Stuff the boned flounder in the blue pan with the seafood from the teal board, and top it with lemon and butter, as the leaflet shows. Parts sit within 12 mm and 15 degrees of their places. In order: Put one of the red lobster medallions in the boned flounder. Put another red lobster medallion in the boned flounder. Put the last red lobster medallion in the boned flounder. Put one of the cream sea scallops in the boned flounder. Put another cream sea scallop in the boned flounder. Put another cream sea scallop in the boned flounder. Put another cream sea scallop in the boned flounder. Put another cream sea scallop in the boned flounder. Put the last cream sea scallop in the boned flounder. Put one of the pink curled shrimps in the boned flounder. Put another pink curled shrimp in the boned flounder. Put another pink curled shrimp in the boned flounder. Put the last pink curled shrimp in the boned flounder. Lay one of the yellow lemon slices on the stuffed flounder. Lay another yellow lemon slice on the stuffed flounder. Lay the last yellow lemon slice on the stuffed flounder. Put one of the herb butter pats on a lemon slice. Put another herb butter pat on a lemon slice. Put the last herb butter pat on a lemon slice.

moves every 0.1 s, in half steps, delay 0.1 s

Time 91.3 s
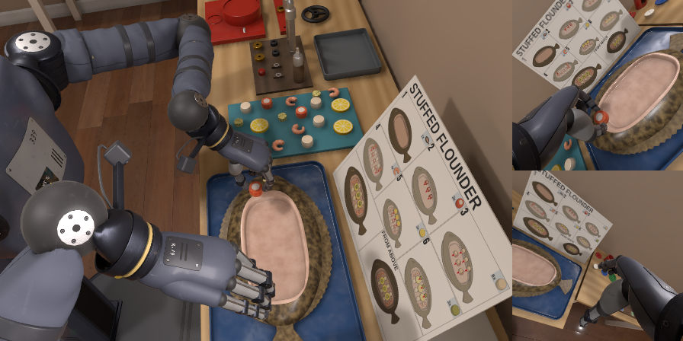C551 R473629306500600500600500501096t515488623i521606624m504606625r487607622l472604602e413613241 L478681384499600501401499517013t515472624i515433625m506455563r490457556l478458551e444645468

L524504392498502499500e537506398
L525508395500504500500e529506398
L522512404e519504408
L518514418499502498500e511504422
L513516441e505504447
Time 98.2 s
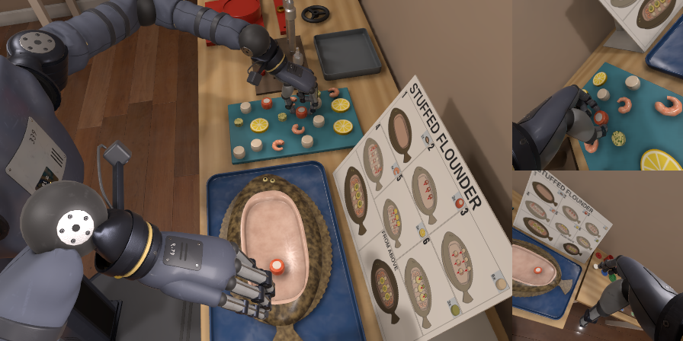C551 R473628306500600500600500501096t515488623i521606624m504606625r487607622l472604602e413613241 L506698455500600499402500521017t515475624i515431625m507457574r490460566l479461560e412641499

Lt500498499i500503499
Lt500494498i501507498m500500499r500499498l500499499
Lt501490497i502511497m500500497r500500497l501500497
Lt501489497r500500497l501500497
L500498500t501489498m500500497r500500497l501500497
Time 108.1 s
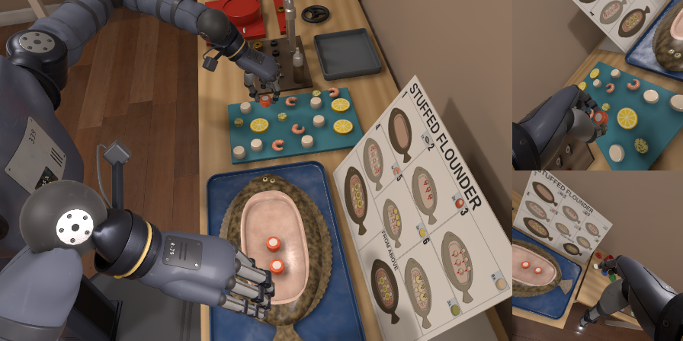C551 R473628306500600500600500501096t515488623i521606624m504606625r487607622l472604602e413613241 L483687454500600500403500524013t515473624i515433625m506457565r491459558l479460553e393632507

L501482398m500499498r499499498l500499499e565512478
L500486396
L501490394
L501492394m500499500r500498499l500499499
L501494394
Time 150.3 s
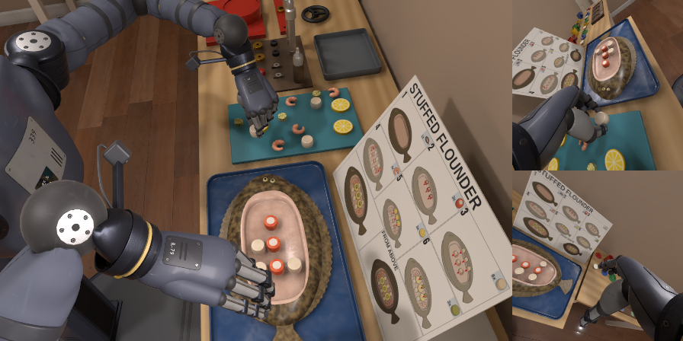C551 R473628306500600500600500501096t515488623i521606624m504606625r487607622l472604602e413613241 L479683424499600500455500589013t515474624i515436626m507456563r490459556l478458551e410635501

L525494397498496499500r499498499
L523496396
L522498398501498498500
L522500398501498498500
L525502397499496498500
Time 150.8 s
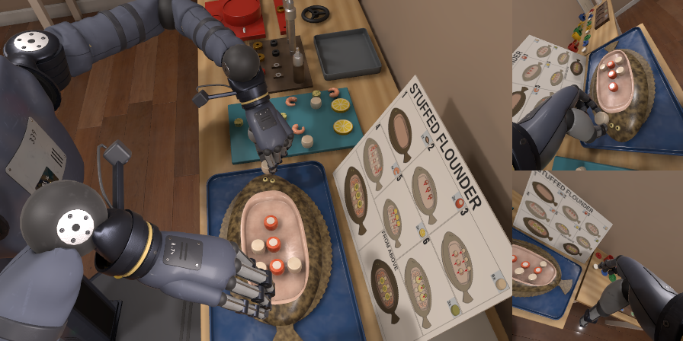C551 R473628306500600500600500501096t515488623i521606624m504606625r487607622l472604602e413613241 L485682398499600500453500588013t515474624i515436626m507455562r490457556l478458551e431637486

L525504397498496499500e562500420
L523506396
L522510404501498498500
L519514416501496498500
L516514434
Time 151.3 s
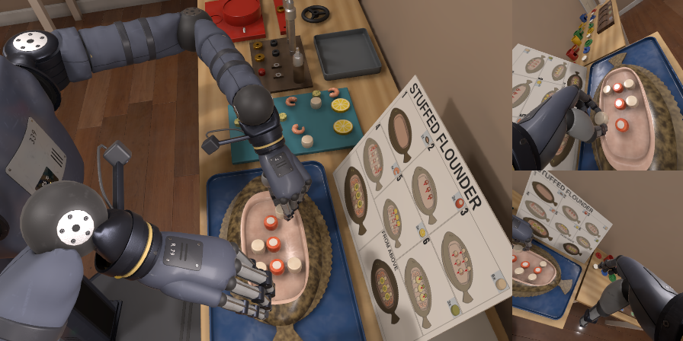C551 R473629306500600500600500501096t515488623i521606624m504606625r487607622l472604602e413613241 L492684368500600500451500587013t515474624i515436626m507455562r490457556l478458551e448639464

L511516457
L504514478498498499500
hold
L500502500
hold
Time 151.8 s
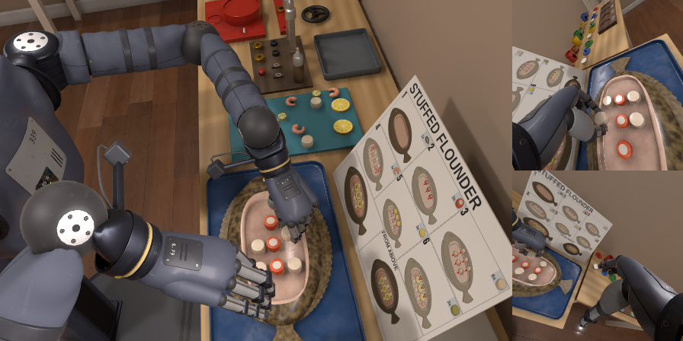C551 R473628306500600500600500501096t515488623i521606624m504606625r487607622l472604602e413613241 L495687359500600499449500586013t515474624i515436626m507455562r490457556l478458551e452641454

hold
L501516498
L501532498502500499500t502487497
L501534498
L501528498
L500522500
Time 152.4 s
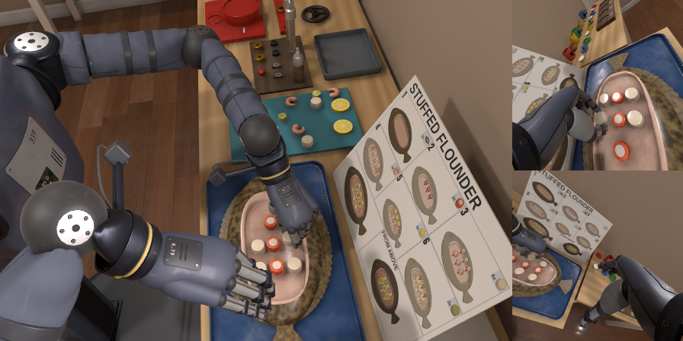C551 R473629306500600500600500501096t515488623i521606624m504606625r487607622l472604602e413613241 L495692359500600500449500586013t516474624i515436626m507455562r490457556l478458551e451644453

L500514500
L500506500
hold
hold
Lt501494499i501506499
L499502502t499500500i500501500
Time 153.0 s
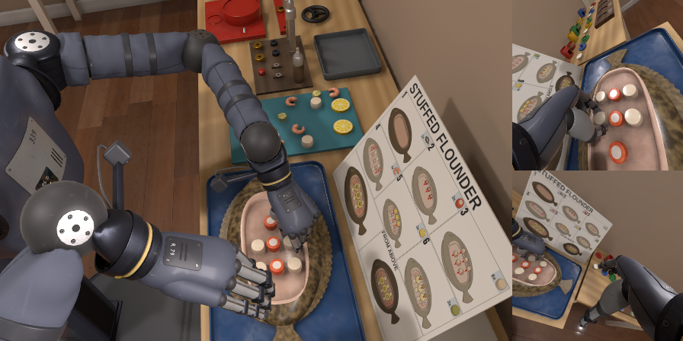C551 R473629306500600500600500501096t515488623i521606624m504606625r487607622l472604602e413613241 L495696359500600500449500586013t516474624i515436626m507455562r490457556l478458551e451646453

L499500502t500501500i500499500
L500494500t500503500i500498500
L500478500t500503500i500497500e504484501
L499464502500502500500t500506500i500492500m500501503r500501502l500501501e505474504
L504454522500508500500t500503500m500501507r501504503l501503503
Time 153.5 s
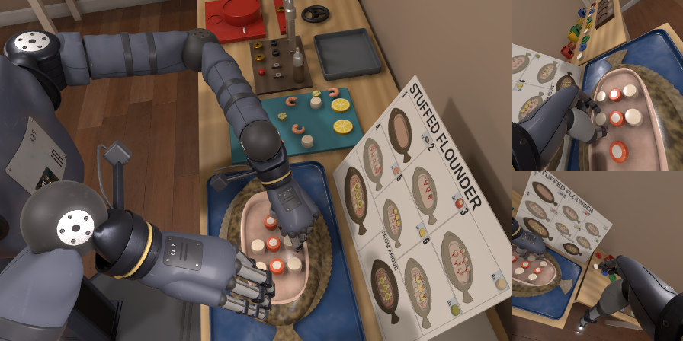C551 R473629306500600500600500501096t515488623i521606624m504606625r487607622l472604602e413613241 L495695359500600500449500586017t516477625i515434626m507455562r490457556l478458551e451644453

L509452547500514500500i500496499m500502507r500501505l500501504
L515460574500520500500m500500506r500501504l500501503
L517472591499524502500m499500505r500499505l500499504
L518482599499524502500l501501504
L518490599500524500500r500500503
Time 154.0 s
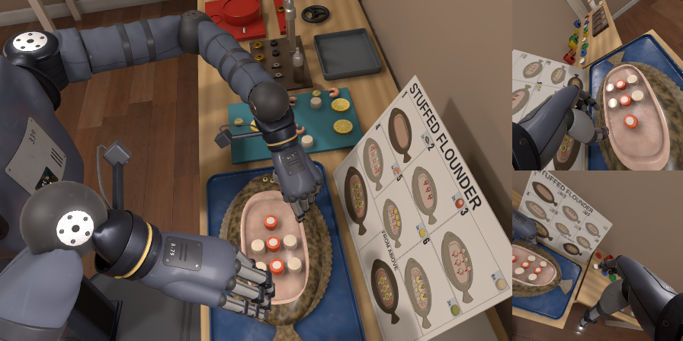C551 R473629306500600500600500501096t515488623i521606624m504606625r487607622l472604602e413613241 L497683373500600500462500593024t515480625i515427625m506457572r490459562l478460556e448639463

L518496599500524500500l501501502
L520500600499524502500m500499501r500501501e476498537
L520504600499524502500r500501501
L520506600500526500500
L519510598502526501500r500500501
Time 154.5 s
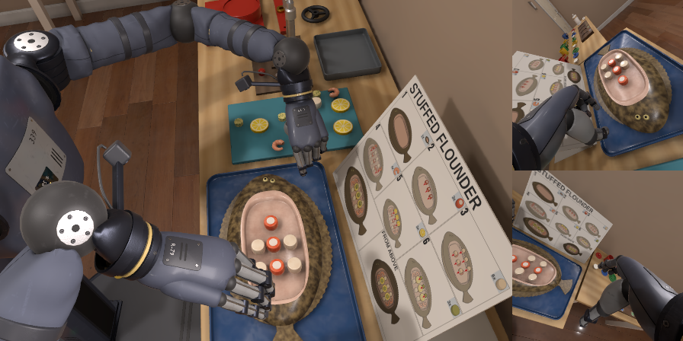C551 R473629306500600500600500501096t515488623i521606624m504606625r487607622l472604602e413613241 L502682401500600499484501599024t515480625i515426625m506456574r490460565l479461559e441640475

L517514595502524501500
L516518586500524500500
L514520573500524500500
L508522548502518501500e507496492
L505520526502510501500
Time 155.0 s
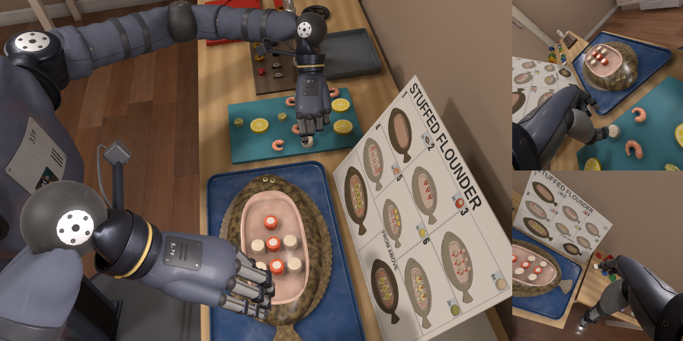C551 R473628306500600500600500501096t515488623i521606624m504606625r487607622l472604602e413613241 L507686426500600499507501600024t515480625i515426625m506456574r490460566l479461559e439641477

L503510511
hold
hold
hold
L501518498501502498500
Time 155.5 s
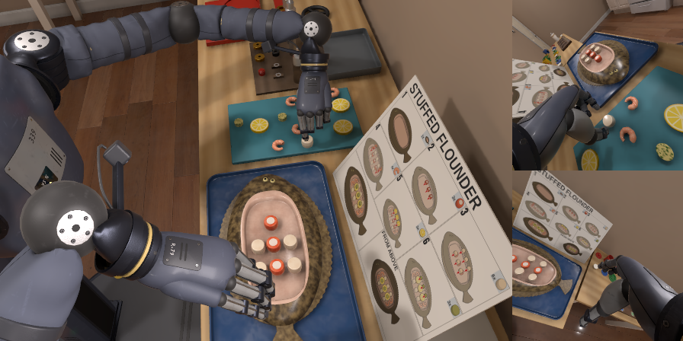C551 R473629306500600500600500501096t515488623i521606624m504606625r487607622l472604602e413613241 L507688429499600500512501599024t515480625i515426625m506456574r490460566l479461559e440641476

L501536496
L499540496
L500532500
L500524500
L500514500
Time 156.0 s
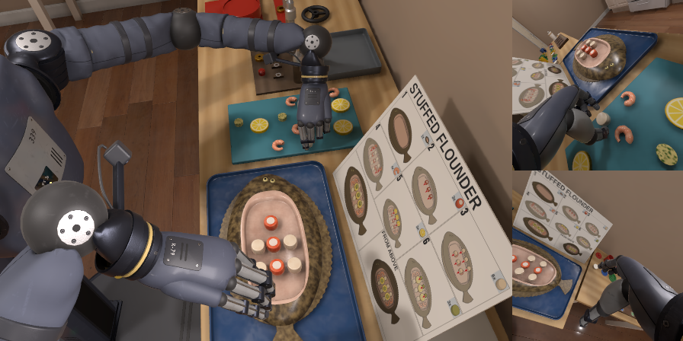C551 R473629306500600500600500501096t515488623i521606624m504606625r487607622l472604602e413613241 L508696429500600500513500599024t515480625i515426625m506456574r490460566l479461559e440645475

L500506500
hold
hold
Lt500495500i500503500
Lt500494500i500504500
Lt499494500
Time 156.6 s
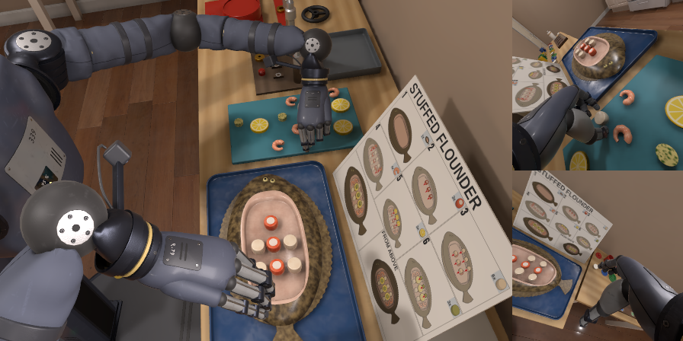C551 R473628306500600500600500501096t515488623i521606624m504606625r487607622l472604602e413613241 L508698429500600500513500599023t516479625i516427625m506456574r490460566l479461559e440645474

Lt499495500i499504500
Lt500495500i500504500
Lt500495500i500504500
Lt500498499i500502499
Lt500495498i500506499m500500499r500500499l500500499
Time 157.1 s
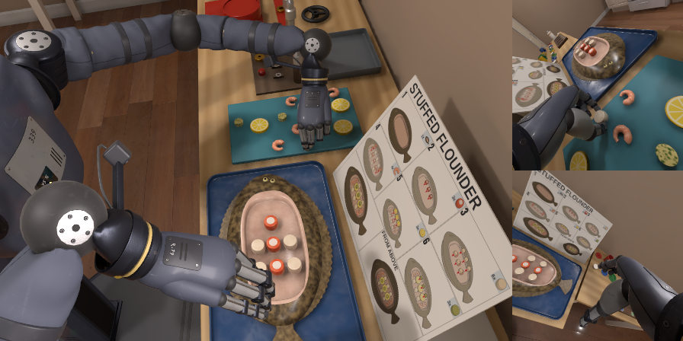C551 R473628306500600500600500501096t515488623i521606624m504606625r487607622l472604602e413613241 L508698429500600500513500599013t515472625i515431626m506456574r490460566l479461559e440645474

Lt501490497i501510498m500500497r500500497l500500497
Lt501489497i501511497l501500497
Lt501489497i501511497m500500497r500500497
L498490499m500500497r500500497l501499497
L499478498m500500497
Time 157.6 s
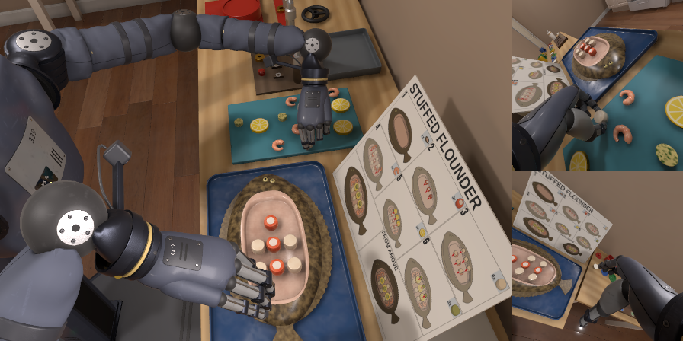C551 R473629306500600500600500501096t515488623i521606624m504606625r487607622l472604602e413613241 L508698429500600500513500599011t515471624i515433625m506456571r490460563l479461557e440645474

L495462490t501489497m500500497r500500497l500500498
L487450479502504501500m500500497r500500497l500500498
L477450460502506501500e500476508
L465458437500506500500m500500497r500499498l500499498
L457468422500506500500
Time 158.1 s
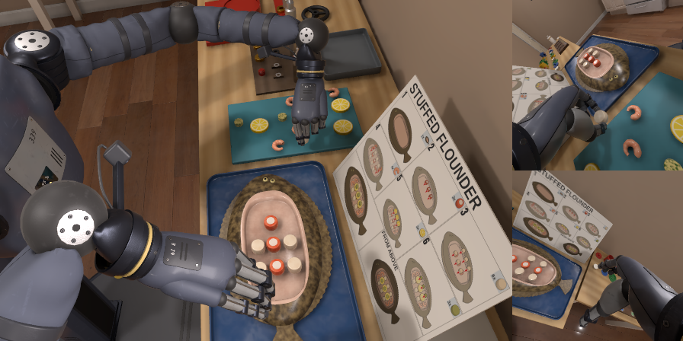C551 R473629306500600500600500501096t515488623i521606624m504606625r487607622l472604602e413613241 L505688424500600501515499599011t515471624i515433625m506456566r490460559l479460553e440641476

L454476415500506500500
L454484411500506500500m500499498r499499499l500499499
L452490410499506502500
L451496412498506501500e515500479
L451498412498506499500r500498499l500499500
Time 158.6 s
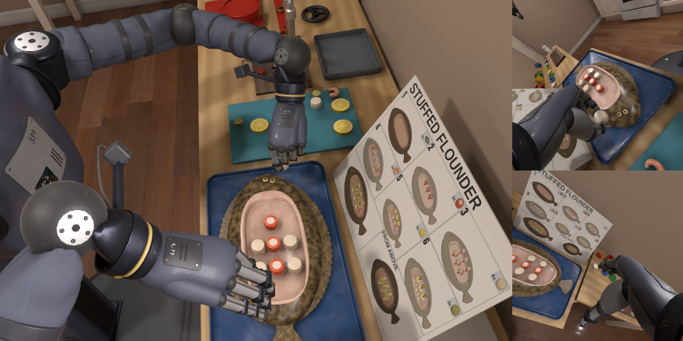C551 R473628306500600500600500501096t515488623i521606624m504606625r487607622l472604602e413613241 L491682398500600501521499598012t515471624i515433625m506455563r490459557l478459551e441641473

L451500412500508500500
L451506412500508500500
L457512422498506499500
L465516437498506499500
L475518457
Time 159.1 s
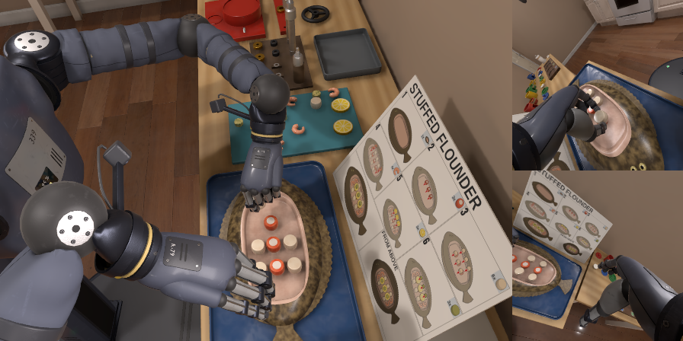C551 R473629306500600500600500501096t515488623i521606624m504606625r487607622l472604602e413613241 L479684375501600501528499596012t515471624i515433625m506455562r490457556l478458551e447643464

L485520475499502502500e507502485
Le502502494
hold
L500500500
hold
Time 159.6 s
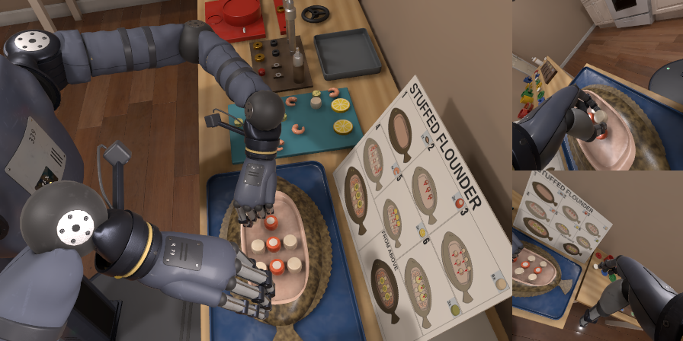C551 R473628306500600500600500501096t515488623i521606624m504606625r487607622l472604602e413613241 L476687370500600500529500596012t515471624i515433625m506455562r490457556l478458551e448645461

L500502500
L499516502
L499530502501502498500
L501534502
L500530500
L500522500
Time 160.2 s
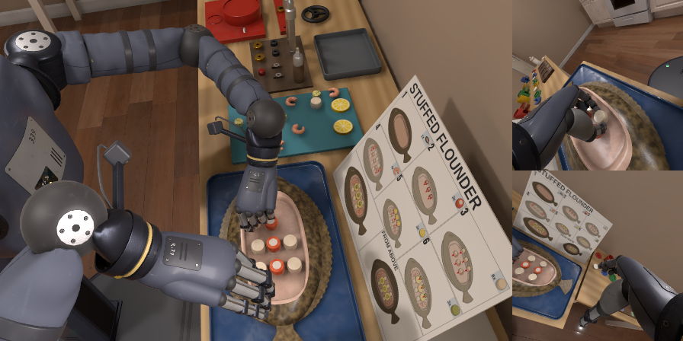C551 R473629306500600500600500501096t515488623i521606624m504606625r487607622l472604602e413613241 L476693371501600501530499595012t515471624i515433625m506455562r490457556l478458551e447647460

L500514500
hold
hold
hold
L500500500t500495499i501505499
L500502500t499500500i500501500
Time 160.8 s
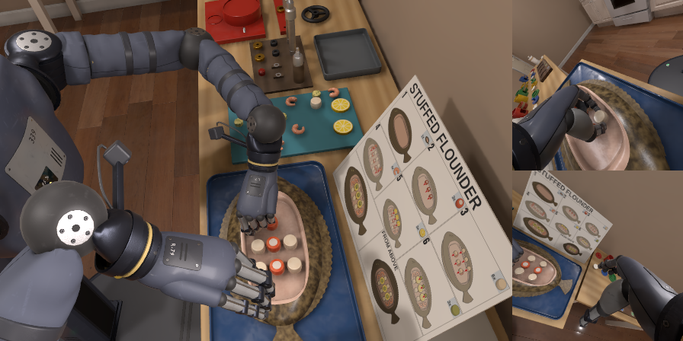C551 R473629306500600500600500501096t515488623i521606624m504606625r487607622l472604602e413613241 L476696370501600501530499595012t515471624i515433625m506455562r490457556l478458551e447649460

L500500500t500502500i500499500
L500494500t500502500i500497500
L500478500t501503500i500496500
L501462504500498500500t500506500i500495500m500501503r500501502l500501501
L511456526500492500500i500498500m500501507r500500504l501502505e497472524
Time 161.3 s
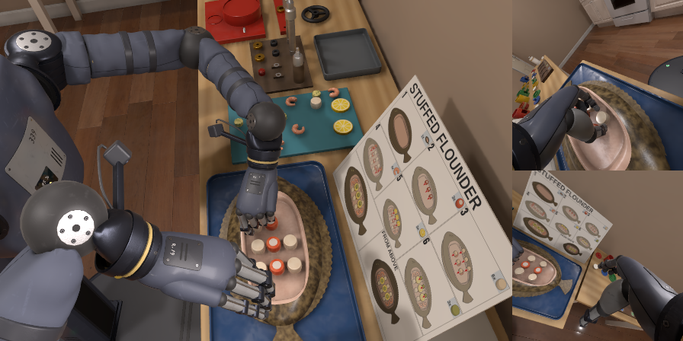C551 R473629306500600500600500501096t515488623i521606624m504606625r487607622l472604602e413613241 L476693370501600501530499595018t515475624i515429625m506455563r490457556l478458551e447648460

L520456550500484500500t500504500i500499500m500501508r500501504l500501503
L532464574498478501500m500500506l501501505
L539474591498476501500m500500505r500503504
L541484598500474500500m500500502r500502504l501501504
L541488598502474501500m500500502r500501504e465482554
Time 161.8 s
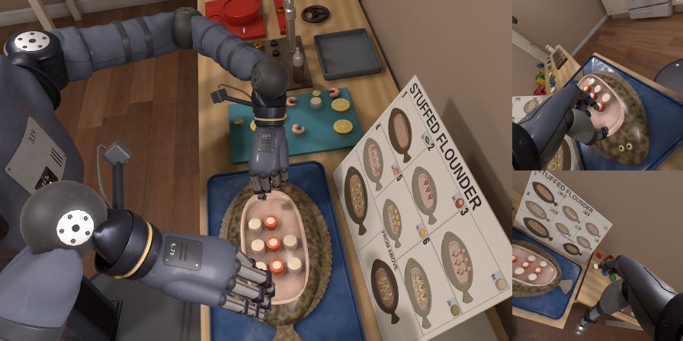C551 R473628306500600500600500501096t515488623i521606624m504606625r487607622l472604602e413613241 L484683389501600499512500599023t515479624i515427625m506457573r490460563l479460557e442643472

L542492596502474501500
L542494596500474500500r500500502
L541500598500474500500
L543502599500474500500
L542502596500474500500
